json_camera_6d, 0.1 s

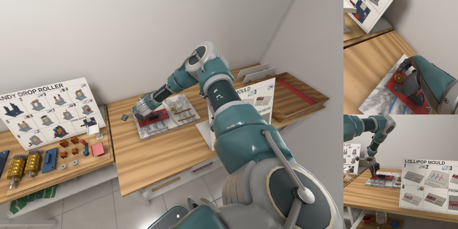R -189 27 805, 0 63 78, -58 -63 51, 38, tips 15 20 124, 24 73 125, 6 73 125, -10 40 66, -21 39 60. Base. Head -34 51. Camera 700, 0 -63 -78
{"arm": {"position": [-0.189, 0.027, 0.805], "rotation": [-0.815, 0.453, -0.361, -0.579, -0.633, 0.514], "gripper": 0.038, "thumb": [0.015, 0.020, 0.124], "index": [0.024, 0.073, 0.125], "middle": [0.006, 0.073, 0.125], "ring": [-0.010, 0.040, 0.066], "little": [-0.021, 0.039, 0.060]}, "base": [0.000, 0.000, 0.000], "head": [-0.595, 0.889]}

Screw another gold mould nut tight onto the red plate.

{"arm": {"position": [-0.187, 0.024, 0.803], "rotation": [-0.820, 0.448, -0.356, -0.572, -0.636, 0.518], "gripper": 0.039, "thumb": [0.015, 0.020, 0.124], "index": [0.024, 0.073, 0.125], "middle": [0.006, 0.074, 0.125], "ring": [-0.010, 0.040, 0.066], "little": [-0.021, 0.039, 0.059]}, "base": [0.000, 0.000, 0.000], "head": [-0.595, 0.889]}
